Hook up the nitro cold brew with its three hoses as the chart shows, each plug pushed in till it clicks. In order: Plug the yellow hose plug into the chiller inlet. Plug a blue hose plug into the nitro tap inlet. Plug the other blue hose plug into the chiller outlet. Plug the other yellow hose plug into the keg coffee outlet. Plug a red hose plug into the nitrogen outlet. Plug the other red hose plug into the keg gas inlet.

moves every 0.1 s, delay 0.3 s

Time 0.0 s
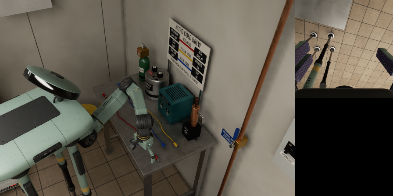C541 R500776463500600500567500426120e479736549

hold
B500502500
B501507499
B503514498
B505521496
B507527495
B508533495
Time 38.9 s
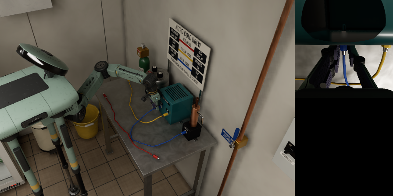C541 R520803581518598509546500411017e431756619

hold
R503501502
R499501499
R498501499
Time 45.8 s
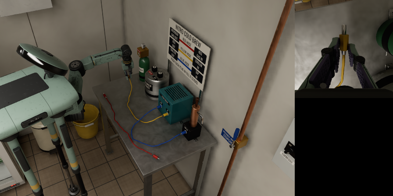C541 R469805668505600508594493532016e386760627

R505464457482487482500
R510463457482486482500
R515461461482487482500
R522459468482487482500
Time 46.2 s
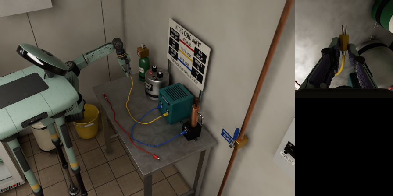C541 R470788653530595489583480552016e376760625

R529458474482487482500e499511501
R534459482483487482500e504508502
R539460488483487481500e508507503
R543464493483486481500e511511504
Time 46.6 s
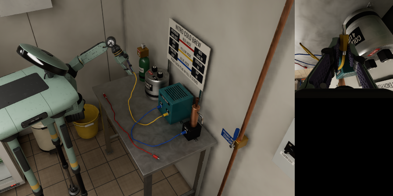C541 R477772639555580476565476572016e369765624

R546467494483486481500
R550475493483486482500
R552484493484487482500
R551494493485487483500
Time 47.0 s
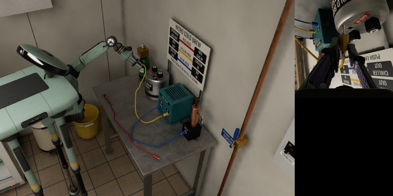C541 R493756634578557472545482588016e372768625

R546500494487488484500e512519502
R538504494490491488500e511513502
R529506494493495492500e511508501
R518506497496497496500
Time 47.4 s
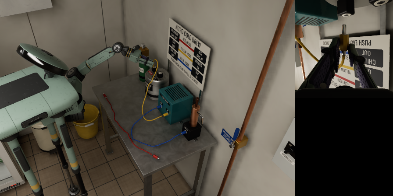C541 R514750631593531478525494597016e380775627

hold
R500502500
hold
hold
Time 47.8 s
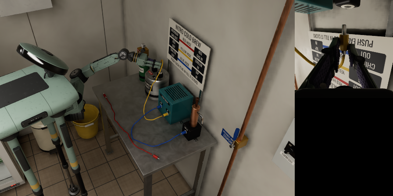C541 R524751629596520482518500598016e384778628

R500504502
R500509505
R500511504
R500511502
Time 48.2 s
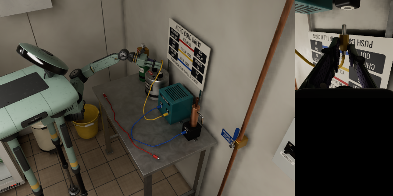C541 R524752629596520482518500598016e384778628

R500509500
R500509500
R500507500
R500506500
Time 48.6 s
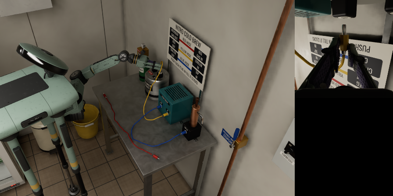C541 R524756631596520482518500598016e384781628

R500507500
R500507500
R500505500
hold
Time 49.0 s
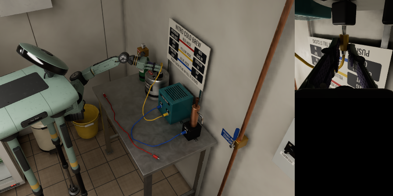C541 R524759631596520482518500598016e384783627

hold
R500509500
R501514500
R501517500500500501500
R501515500
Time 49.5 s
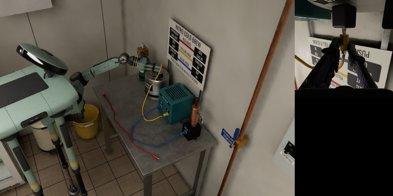C541 R524760631597519482518500598016e384785627

R501515500
R502513500
R502504500
R502500500e500489502
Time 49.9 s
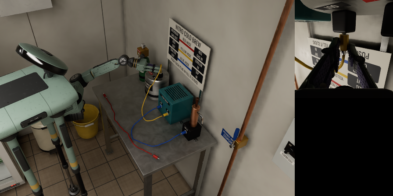C541 R524762630597517483517499598016e383788627

R501498500
hold
hold
R501499500501500500519
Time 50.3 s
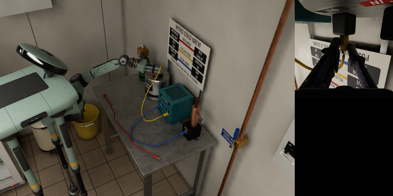C541 R524763631597519482518500598016e383787627

hold
hold
R500500500
hold
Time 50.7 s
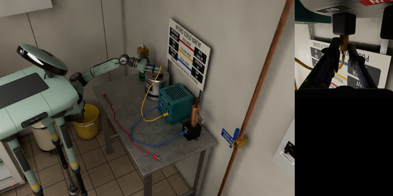C541 R524762631596520482518500598017e383786627

hold
hold
hold
R484496503
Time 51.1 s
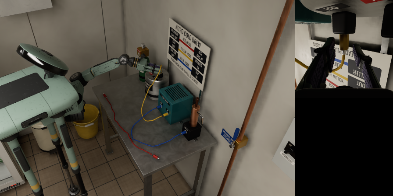C541 R524762630596520483518499598036e383785627

R467492506
R454490508503503505500
R449492507508507511500
R446497505512510516500e476475496
R444502504514511519500e476470495
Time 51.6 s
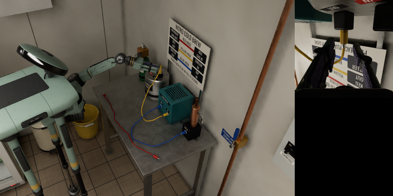C541 R516760632596520483518499598036e378786626

R445510501515512520500e478471495
R446517499516513521500
R450526496515512521500
R452532494515512522500
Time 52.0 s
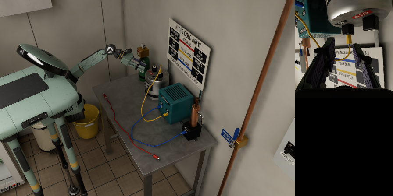C541 R494760634586545476532488594036e368779624

R455535492515512521500e484483492
R455535492516513522500e483482491
R454534492516513522500e483482490
R452533492515513522500e482484489
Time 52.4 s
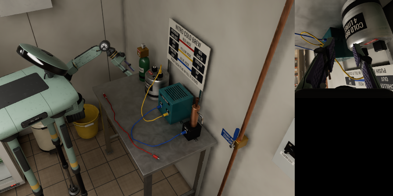C541 R474770632566571476551481584036e360771621

R452531492515512521500e482485488
R451529492515512521500e482485487
R451528491515512521500e483484486
R452528492515512521500e482485485
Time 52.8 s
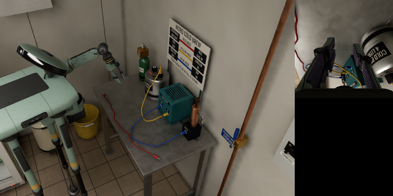C541 R455784629539591485570481569036e352765617

R458530493515511520500e486487487
R467533495513510518500e490482488
R481532497510508514500e499477492
R491527499507505510500e504480497
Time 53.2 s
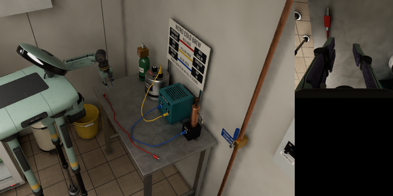C541 R435796626511599502584490553036e344760611

R497516499504503506500e504491501
hold
hold
hold
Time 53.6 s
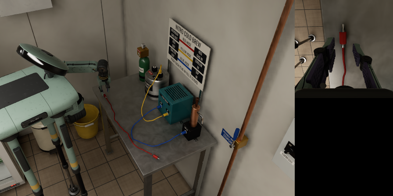C541 R428808625494599515590499544036e342753607

R500510500499498500500
R500519500
R500522500500498500500
R500518500
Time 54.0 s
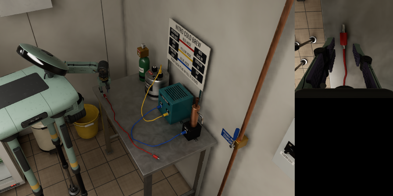C541 R428809625493598516590500543036e342752608

R500513500
R500509500
R500505500
hold
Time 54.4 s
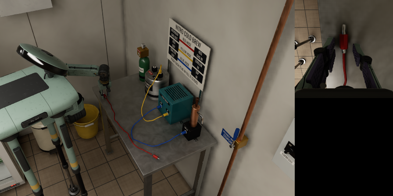C541 R428817625492599515589500545036e343756609

hold
R500500500500500500472
hold
hold
hold
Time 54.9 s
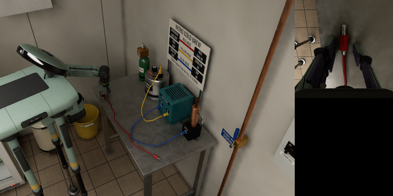C541 R428818625492598515589500545036e343757609

hold
hold
hold
hold
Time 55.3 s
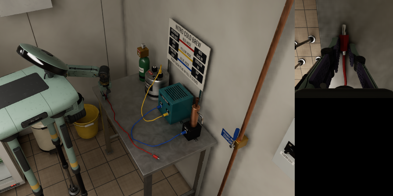C541 R428818625492598515589500545017e343757609

hold
hold
R501483501500504500500
R503466503500509500500e500485496
R507455508500517500500e503482497
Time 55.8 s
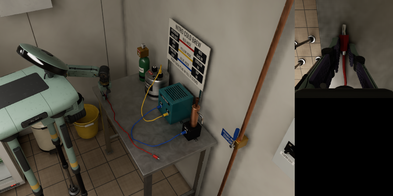C541 R428818625492598515589500545016e343757609

R513453515500524500500
R518455521500528500500
R523458526501529500500
R526463529501529500500
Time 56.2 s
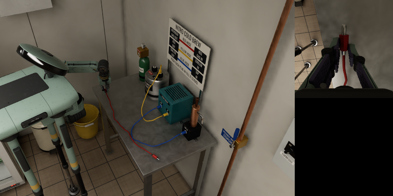C541 R430805627495598517595500530016e343752608

R528466532501530500500e525493513
R528468532501529499500
R528468532502529499500
R528467532502529499500
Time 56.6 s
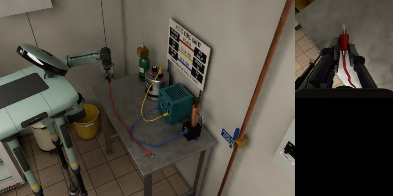C541 R439788637502599517599500489016e350750612

R529468533502529500500
R528468532502529500500e537490510
R529468532501529500500e540488508
R530472530501527499500e541489506
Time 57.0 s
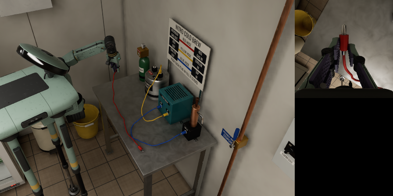C541 R451775650510598515587499451016e362748618

R531478528502525499500e543491505
R530487523502520500500e540494503
R526494517502513500500e533496502
R516498510502506500500
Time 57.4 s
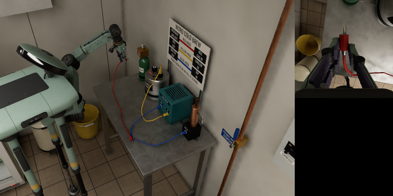C541 R463762663516598510560498420016e379744621

hold
hold
hold
hold
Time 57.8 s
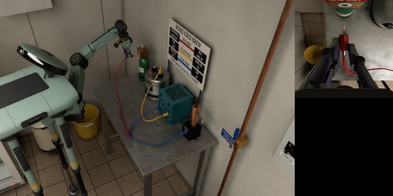C541 R472760669517598509547500412016e393742622

R505500502499500500500
R510500504
R513500505
R513500506
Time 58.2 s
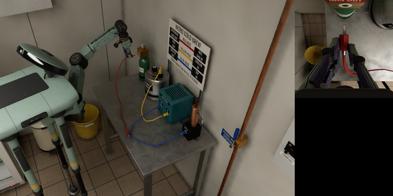C541 R472760669518598510547500412016e392742622

R510500505
R508500504
R506500504
R506500503
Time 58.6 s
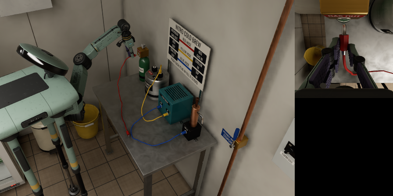C541 R477760672517598508547499412016e400742622

R506500503
R506500503
R505500503
R504500502501500499500
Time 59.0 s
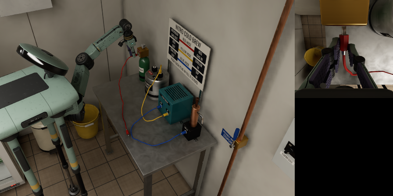C541 R479760673518598509547499412016e402742622

hold
hold
hold
R505500503
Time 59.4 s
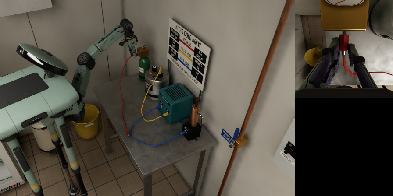C541 R480760674517598509547500412016e405741622

R510501506
R512501507
R514501507
hold
hold
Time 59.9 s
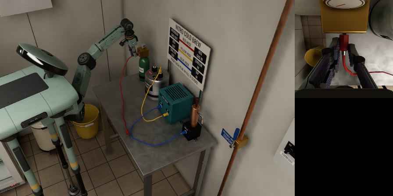C541 R481760674517598508546499411016e407741621

R503502502
R499502500
R498501499
hold
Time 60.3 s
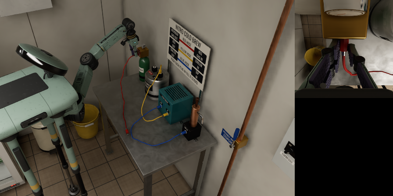C541 R483760675516598508547499412016e410741621

hold
R499501499499501500519
hold
hold
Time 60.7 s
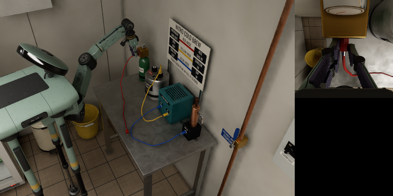C541 R483760675518598510547500412016e407742621

hold
hold
hold
hold
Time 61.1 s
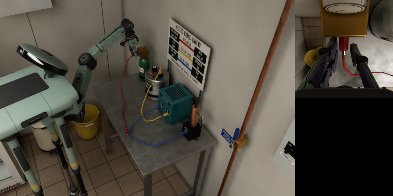C541 R482760674518598509546499411029e407742622

hold
R490489493e488492498
R480480484501503500500e476488498
R476481469501510500500e464494499
R480492456500517500500e461503502
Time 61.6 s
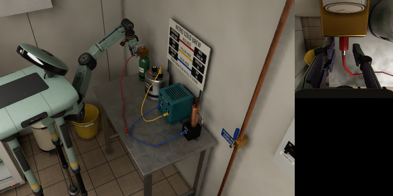C541 R482760674518598508546499411035e407742622

R487507450499520501500e466511504
R493516448499521501500e471516504
R498522448499521501500e476512502
R500524448499521501500e478506499
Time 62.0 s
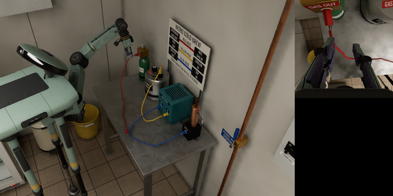C541 R473755658519598507528501404035e390741622

R500525447499522500500e481508500
R500525448498522500500
R500524448498522501500
R500523448499522501500e494507501
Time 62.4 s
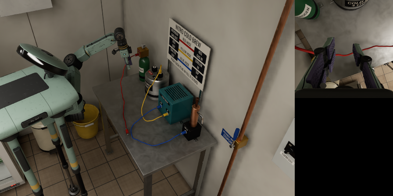C541 R472763639519598502503502400035e383744622

R500522447500522500500e493499498
R500522446499522500500e497502500
R500522445499522500500e505510504
R500521446499521501500e510512506
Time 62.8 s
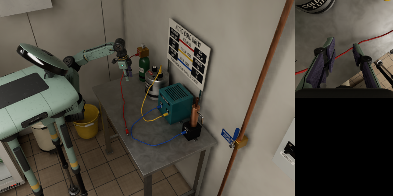C541 R472773618518598496473501404035e378749623

R500520446499521501500e514511506
R501519446499522500500e518509505
R500519446499522500500e522509505
R500518446499521500500e526506504
